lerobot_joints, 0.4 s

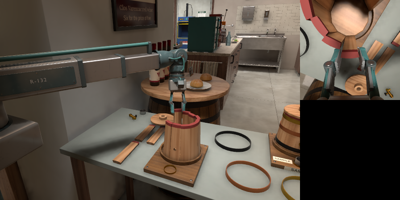R joints 37 91 128 128 -11 -96 113, 583 -453 185, -18 -11 -98, -50 87 0, 35. Torso joints 702. Base. Camera -225 -718 557, 84 42 -36, 44 -90 -2
{"j1.pos": 36.7, "j2.pos": 91.3, "j3.pos": 128.0, "j4.pos": 128.0, "j5.pos": -11.2, "j6.pos": -95.9, "j7.pos": 112.6, "grip.pos": 37, "t1.pos": 702.2, "forward.pos": 0.0, "left.pos": 0.0, "turn_left.pos": 0.0}

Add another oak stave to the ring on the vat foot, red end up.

{"j1.pos": 37.0, "j2.pos": 91.2, "j3.pos": 127.4, "j4.pos": 127.4, "j5.pos": -10.6, "j6.pos": -95.5, "j7.pos": 112.4, "grip.pos": 27, "t1.pos": 702.2, "forward.pos": 0.0, "left.pos": -0.1, "turn_left.pos": 0.0}
